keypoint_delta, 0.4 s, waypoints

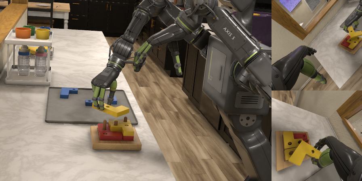R -69 521 1592, -1 100 1, -58 0 -82, 33, tips 15 24 124, 24 71 126, 6 71 125, -10 42 56, -22 42 51. L 90 291 1256, 0 100 1, 99 0 -14, 96, tips 15 12 123, 21 -106 124, 4 -106 125, -13 -107 122, -28 -104 102. Base. Camera 1555, 2 28 96, 100 -9 0

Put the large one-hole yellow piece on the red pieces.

R503499469504499473498499522t501519495i499489498m500490497r500499501l500500500 L500499501 B500500500
